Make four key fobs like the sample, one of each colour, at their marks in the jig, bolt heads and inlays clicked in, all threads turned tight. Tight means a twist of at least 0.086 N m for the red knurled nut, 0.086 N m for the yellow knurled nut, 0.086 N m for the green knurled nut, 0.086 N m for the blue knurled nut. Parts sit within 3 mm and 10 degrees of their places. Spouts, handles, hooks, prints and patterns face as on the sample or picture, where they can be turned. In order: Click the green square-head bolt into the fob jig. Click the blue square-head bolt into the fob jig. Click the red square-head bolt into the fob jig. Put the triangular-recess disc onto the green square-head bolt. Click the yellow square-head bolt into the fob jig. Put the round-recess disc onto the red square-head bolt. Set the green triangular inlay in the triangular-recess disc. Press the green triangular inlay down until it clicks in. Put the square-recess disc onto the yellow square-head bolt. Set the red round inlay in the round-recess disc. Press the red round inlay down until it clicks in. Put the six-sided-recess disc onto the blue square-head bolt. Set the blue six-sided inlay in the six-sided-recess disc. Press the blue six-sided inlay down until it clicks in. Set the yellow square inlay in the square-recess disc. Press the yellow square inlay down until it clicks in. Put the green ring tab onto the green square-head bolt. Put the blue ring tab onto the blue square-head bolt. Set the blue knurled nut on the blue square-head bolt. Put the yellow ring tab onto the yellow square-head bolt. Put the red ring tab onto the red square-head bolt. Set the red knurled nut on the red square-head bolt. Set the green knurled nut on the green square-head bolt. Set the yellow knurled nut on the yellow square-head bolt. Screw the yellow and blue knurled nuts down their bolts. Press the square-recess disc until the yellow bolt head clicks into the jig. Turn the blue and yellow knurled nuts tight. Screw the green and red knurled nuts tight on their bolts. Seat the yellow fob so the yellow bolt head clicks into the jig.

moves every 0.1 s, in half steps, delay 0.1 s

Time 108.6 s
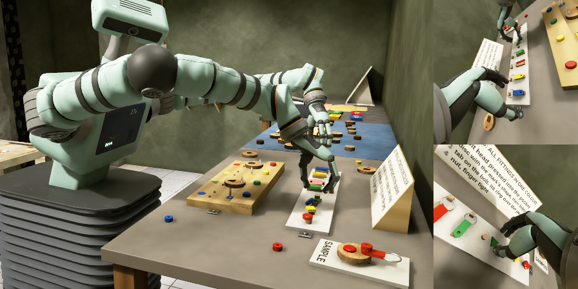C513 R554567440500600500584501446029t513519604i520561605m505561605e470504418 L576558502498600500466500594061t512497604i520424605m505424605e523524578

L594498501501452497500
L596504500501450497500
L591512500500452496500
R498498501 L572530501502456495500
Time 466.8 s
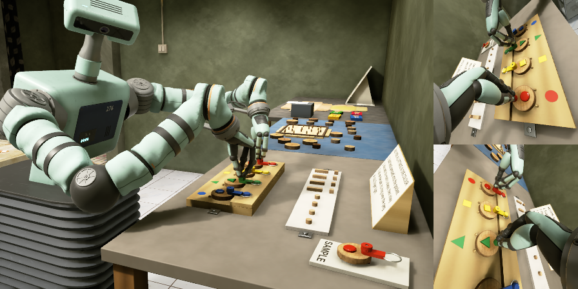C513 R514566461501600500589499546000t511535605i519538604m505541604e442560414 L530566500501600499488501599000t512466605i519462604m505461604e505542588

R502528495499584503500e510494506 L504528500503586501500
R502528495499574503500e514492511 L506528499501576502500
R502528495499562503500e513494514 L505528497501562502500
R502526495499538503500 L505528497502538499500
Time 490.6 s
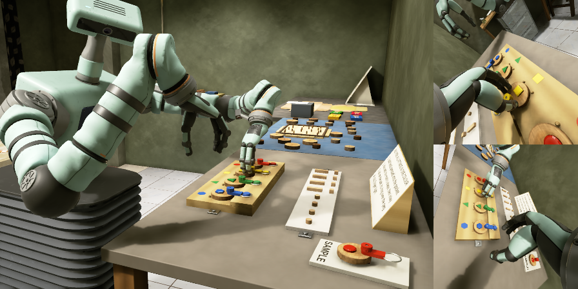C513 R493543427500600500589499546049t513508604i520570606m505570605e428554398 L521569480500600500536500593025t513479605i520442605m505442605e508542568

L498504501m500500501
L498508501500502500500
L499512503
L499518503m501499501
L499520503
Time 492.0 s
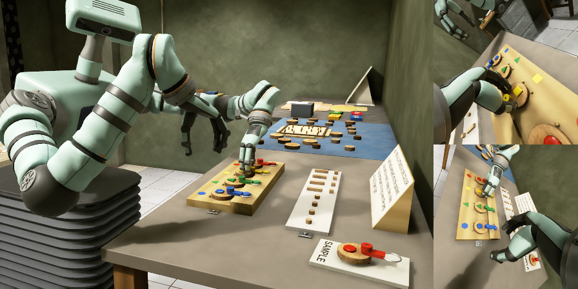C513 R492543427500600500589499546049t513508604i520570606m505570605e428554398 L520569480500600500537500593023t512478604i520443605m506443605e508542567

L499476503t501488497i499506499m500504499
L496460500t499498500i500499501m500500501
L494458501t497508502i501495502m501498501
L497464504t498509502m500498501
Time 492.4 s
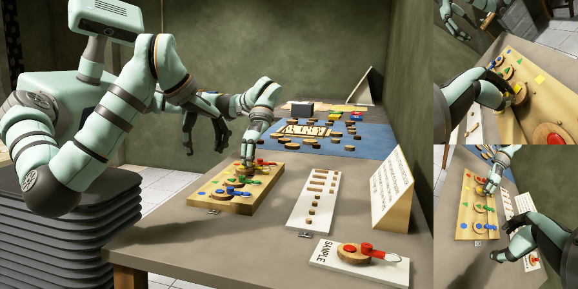C513 R493543427501600500589499546049t513508604i520570606m505570605e428554398 L521564480500600500537500593010t515470603i519448604m505446605e508539567

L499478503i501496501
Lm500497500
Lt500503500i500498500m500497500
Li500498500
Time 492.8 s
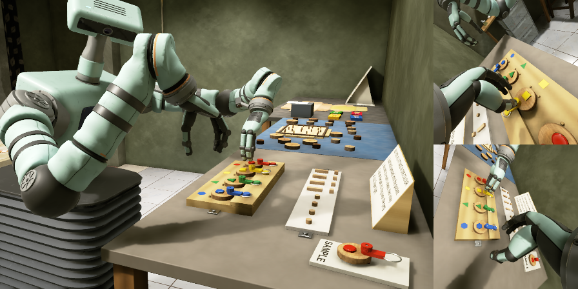C513 R493543427500600500589499546049t513508604i520570606m505570605e428554398 L521561480500600500537500593021t513477604i520444605m505444605e509537567

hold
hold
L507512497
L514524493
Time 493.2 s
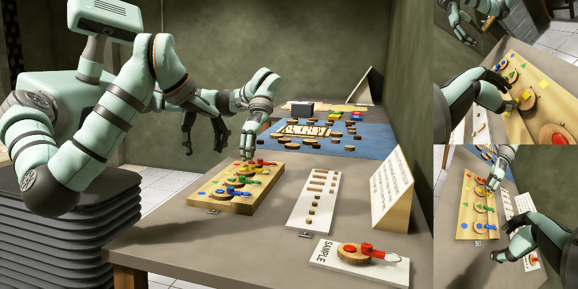C513 R493543427501600500589499546049t513508604i520570606m505570605e428554398 L521561480500600500537500593025t513479604i520442605m505442605e509537567

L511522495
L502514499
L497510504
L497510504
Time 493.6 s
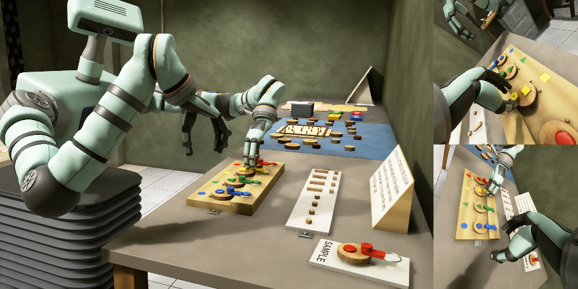C513 R493543427500600500589499546049t513508604i520570606m505570605e428554398 L523566479500600500537500593025t513480604i520442605m505442605e508540566

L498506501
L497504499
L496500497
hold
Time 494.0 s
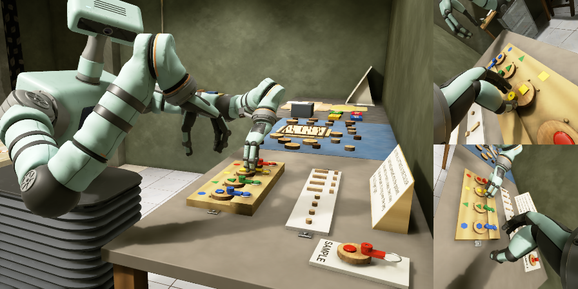C513 R493543427500600500589499546049t513508604i520570606m505570605e428554398 L523568479500600500537500593025t513480604i520442605m505442605e508541566

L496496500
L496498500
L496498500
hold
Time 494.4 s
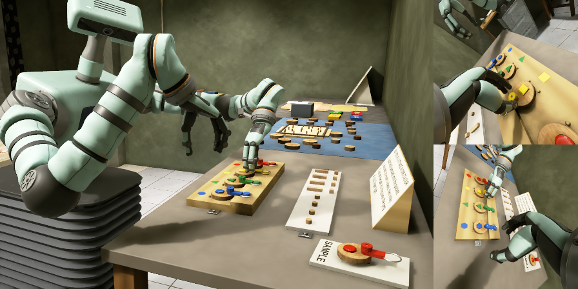C513 R493543427500600500589499546049t513508604i520570606m505570605e428554398 L522568478500600500537500593025t512480604i520442605m505442605e508541565

L497496499
hold
hold
Lt501498500
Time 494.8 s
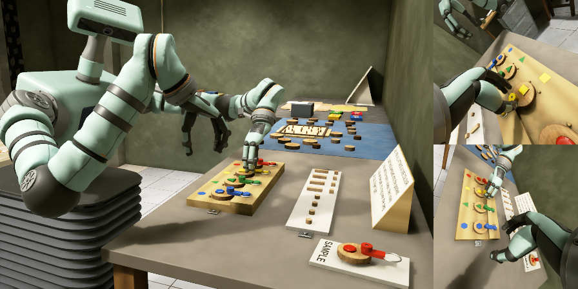C513 R493543427500600500589499546049t513508604i520570606m505570605e428554398 L522568478500600500537500593026t512480605i520442605m505442605e508541565

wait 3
L499498503
L500498504
L501496506t501498500
L501494506
L501494506
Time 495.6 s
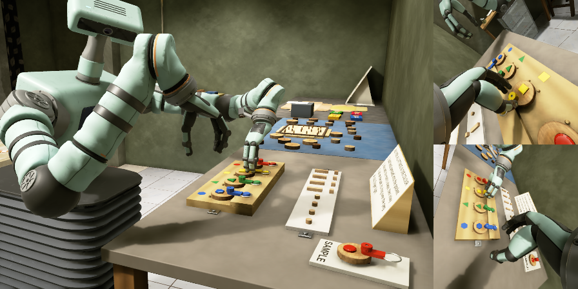C513 R493543427500600500589499546049t513508604i520570606m505570605e428554398 L523568479500600500537500593024t513479604i520442605m505442605e508541565

L500490504t500501500
L500486504
L499488503t499501500
hold
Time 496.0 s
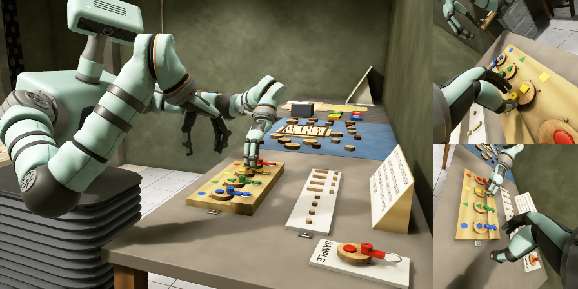C513 R493543427500600500589499546049t513508604i520570606m505570605e428554398 L523566479500600500537500593025t513479605i520442605m505442605e508540566

hold
hold
L497494504500494500500t500495500i500506500m500505500
L495488504500488500500
L495482507500482500500t500495500i500506500m500505500
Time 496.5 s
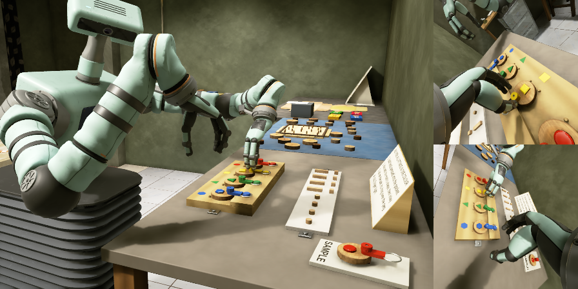C513 R493543427500600500589499546049t513508604i520570606m505570605e428554398 L523566479500600500535500594023t513478605i520443606m505443605e508540566

L493480508500480500500t500495500i500506500m500505500
L494484505500484500500t500496500i500506500m500505500
L495488504500488500500t500496500i500506500m500505500
L497492504t500495500i500506500m500505500
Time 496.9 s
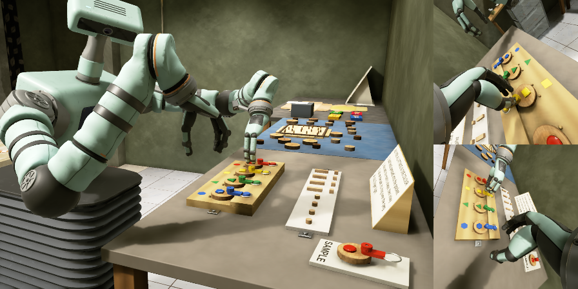C513 R493543427500600500589499546049t513508604i520570606m505570605e428554398 L522562481500600500522500598008t513472605i520452606m505450605e508537570

Lt500495500i500506500m500505500
L498496501t500495500m500505500
Lt500495500m500504500
Lt500496499i499502499m500502499
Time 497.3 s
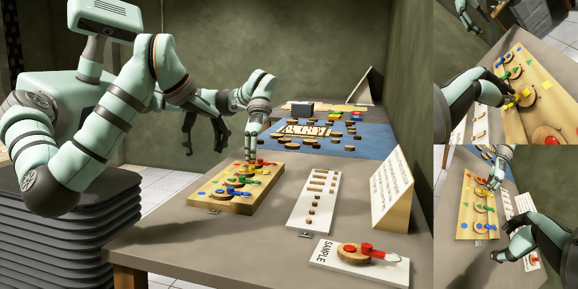C513 R493543427500600500589499546049t513508604i520570606m505570605e428554398 L522562481500600500520500598000t513467605i520458606m505456605e508537570

L498500501t501492497i499503499m500504498
L498504501t500496499i500501500m500502499
L499506503t501495499i500501500
L499508503t501496499
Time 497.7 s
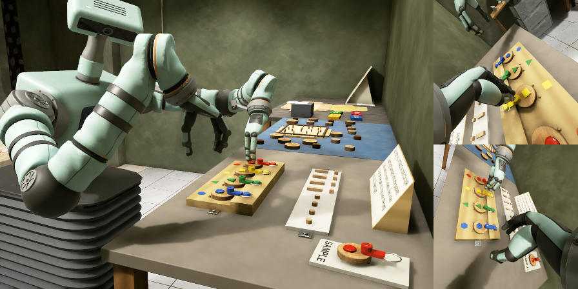C513 R493543427500600500589499546049t513508604i520570606m505570605e428554398 L522563481500600500520500598000t512465604i520459605m505458605e508537570

L498508501t501497499i499501500
L498508501
hold
L499502503
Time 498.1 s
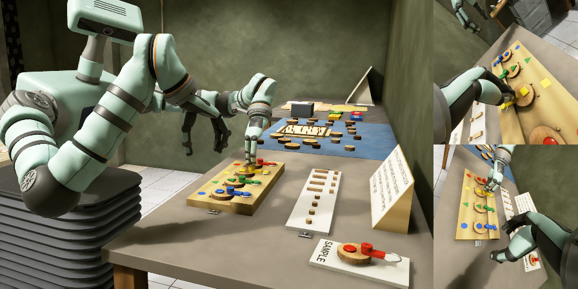C513 R493543427500600500589499546049t513508604i520570606m505570605e428554398 L522565481500600500520500598000t513465605i520459605m505458605e508539570

L498502501
L498502501500502500500
L498502501500504500500t501496499
L499502503500506500500t501493498i500502499m500502499
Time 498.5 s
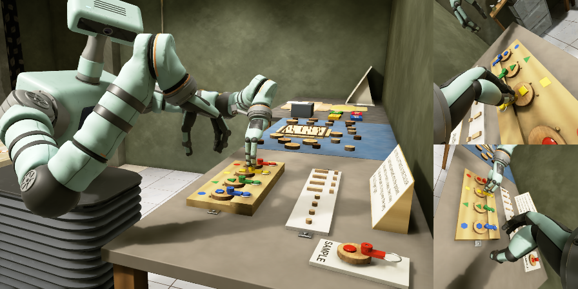C513 R493543427500600500589499546049t513508604i520570606m505570605e428554398 L522566481500600500521500598000t512466605i519459605m505458605e508539570

L499502503t501492497i500503499
Lm500502499
Lt501490496i499505498m500503499
hold
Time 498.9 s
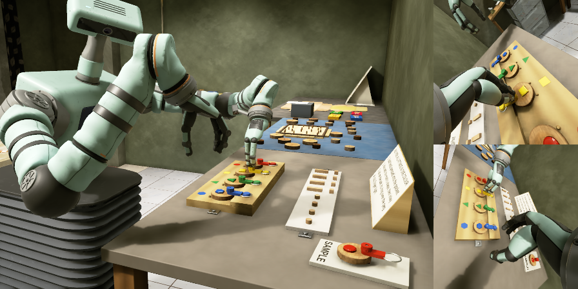C513 R493543427500600500589499546049t513508604i520570606m505570605e428554398 L522566480500600500523500597000t512466605i520460605m505459604e508540570

hold
L499504503
L501506502500502500500
L500510500
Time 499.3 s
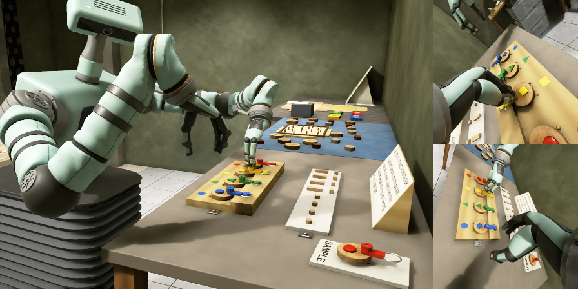C513 R493543427500600500589499546049t513508604i520570606m505570605e428554398 L522566480500600500523500597000t512466604i520461604m506459604e508540570

L500514500
L500516500m499502499
L501520502
L503522501
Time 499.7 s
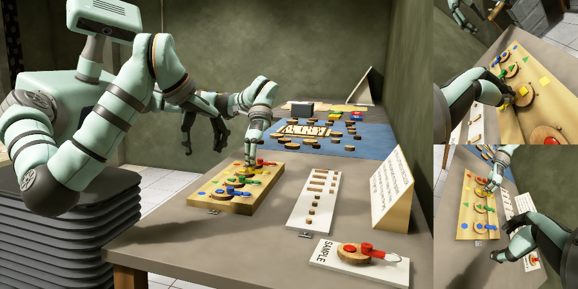C513 R492543427501600500589499546049t513508604i520570606m505570605e428554398 L522566480500600499524501597000t512466605i520462604m505460604e508540569

L503526501
hold
L503528501
L503528501502500499500
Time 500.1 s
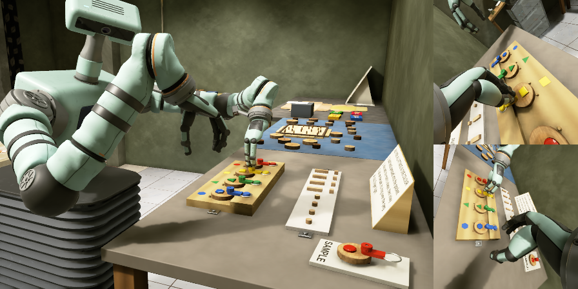C513 R492543427501600500589499546049t513508604i520570606m505570605e428554398 L522566480500600499524501597000t511467605i520463604m505461604e508540569

hold
hold
L504522503
L504518503
L502510504
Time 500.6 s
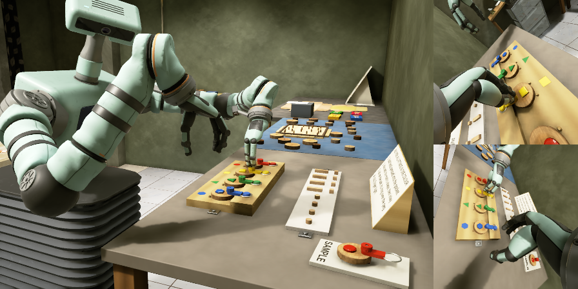C513 R492543427501600500589499546049t513508604i520570606m505570605e428554398 L522566480500600500524500597000t512467605i520463604m505460604e508540569

L500502504
L500496504
L499488503
L497478504
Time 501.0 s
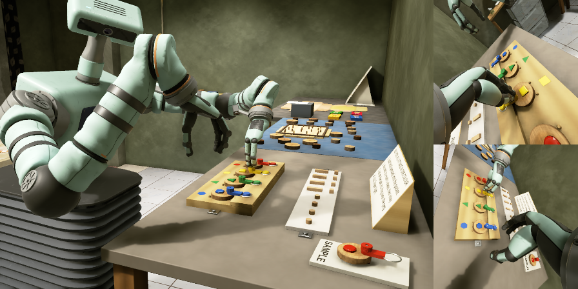C513 R493543426500600500589500546049t513508604i520570606m505570605e428554398 L522566480500600500524500597000t512465604i520461604m505459604e508540569

L495472503t501492498i498501500m500502499
L496470502
L499468503
L499474503t501494498i499502499
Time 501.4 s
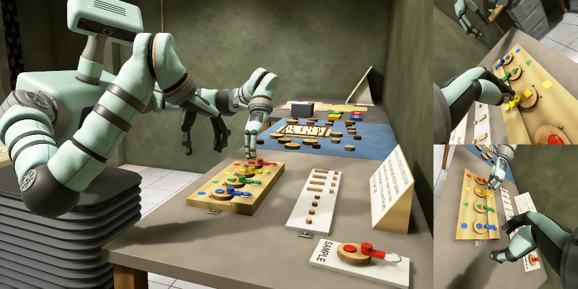C513 R493543427501600500589499546049t513508604i520570606m505570605e428554398 L522559481500600500524500597000t512464605i519460605m505459605e509536569

L498482501m500502499
hold
Lt501497499i500499500m500501500
hold
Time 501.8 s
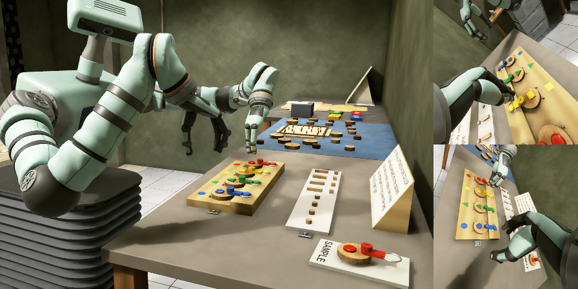C513 R493543427500600500589499546049t513508604i520570606m505570605e428554398 L522557481500600500524500597000t512466605i519461605m505458605e509534569

hold
Lt501497499i501499501m500500499
hold
Lm500501500
Lt500496499m500502500
Li500501499
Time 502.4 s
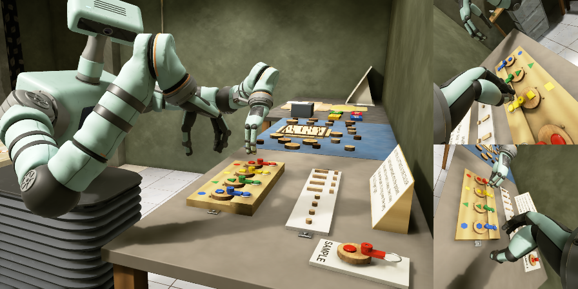C513 R493543427500600500589499546049t513508604i520570606m505570605e428554398 L522557481500600500524500597000t512465604i520458605m505458605e509534569

Li499502499
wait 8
Lm500501499
hold
hold
L499482507500498500500
L502466517500494500500t500503500i501496501m500495501
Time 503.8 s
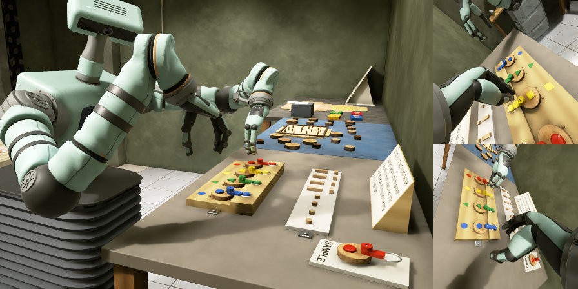C513 R493543427500600500589499546049t513508604i520570606m505570605e428554398 L522557481500600500524500597000t512465605i520459605m506458605e509534569

L508464540500488500500t500517501i502483502m501483502
L515468564500482500500t500526500i501474501m500474501
L520474582500480500500t500524499i501477499m499479499
L521480590500478500500t501514499i498485498m499487498
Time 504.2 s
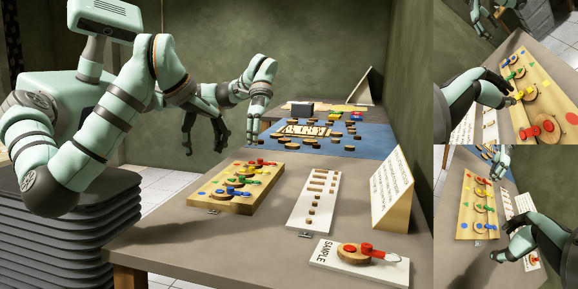C513 R493543427500600500589499546049t513508604i520570606m505570605e428554398 L525550491500600500513500599031t512482605i522440607m506438607e507530581

L519484591500476500500
L519486591500476500500i499497500m500497500
L521484590501476502500t500501500
L521484590501478502500
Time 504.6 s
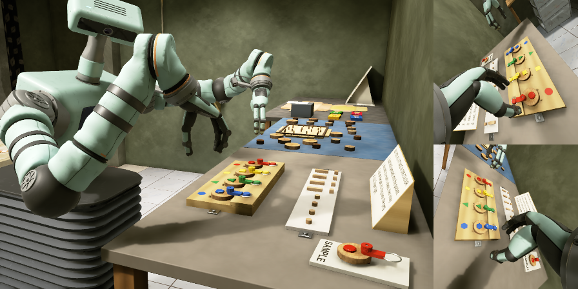C513 R493543427500600500589499546049t513508604i520570606m505570605e428554398 L529548508501600500498500600049t513492604i520430605m505430605e503528595

L518488583500480500500
L515488568502482499500
L512490552503486501500
L506492535501490502500
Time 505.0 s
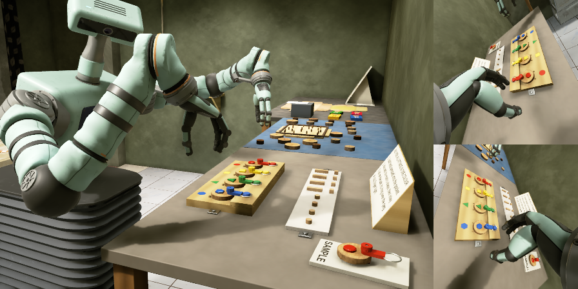C513 R493543427500600500589499546049t513508604i520570606m505570605e428554398 L534545526501600500482500598050t513492604i520429605m505429605e496524609

L502496519
hold
hold
L497496499
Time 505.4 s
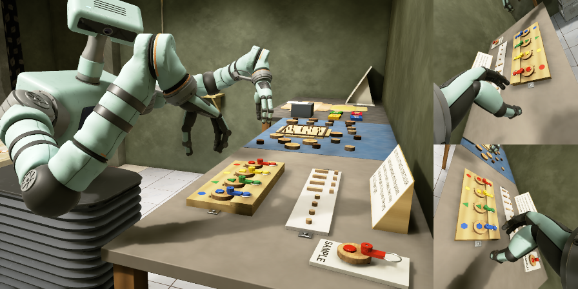C513 R493543427500600500589500546049t513508604i520570606m505570605e428554398 L535545531500600500477500597050t513492604i520429606m505429605e493523612

hold
hold
L497496499
hold
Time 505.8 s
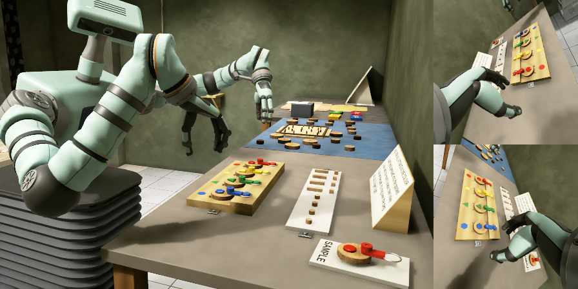C513 R493543427500600500589500546049t513508604i520570606m505570605e428554398 L535544531500600500477500597050t513492604i520429606m505429605e494523612

L497496499
hold
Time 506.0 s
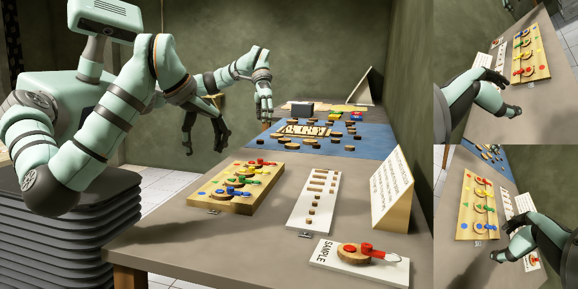C513 R493543427500600500589500546049t513508604i520570606m505570605e428554398 L535544531500600500478500597050t513492604i520429606m505429605e494523612

hold
hold
hold
hold
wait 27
done
